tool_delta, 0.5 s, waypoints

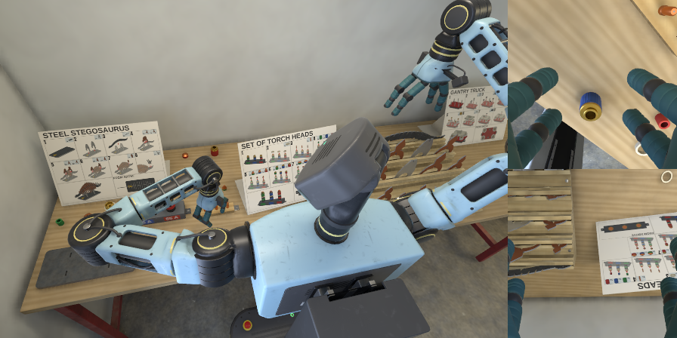R 453 390 614, 0 100 0, -98 0 -21, 112, tips 19 -66 131, 19 66 131, -19 66 131, -19 -66 131. L -107 776 497, -1 100 0, 55 1 84, 50, tips 19 33 131, 19 -33 131, -19 -33 131, -19 33 131. Base. Camera 922, 3 74 68, 100 -5 0

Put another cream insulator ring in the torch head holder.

R500499500500500500500 L319599536500499449501t500500500i500500500m500500500r500500500 B500500500
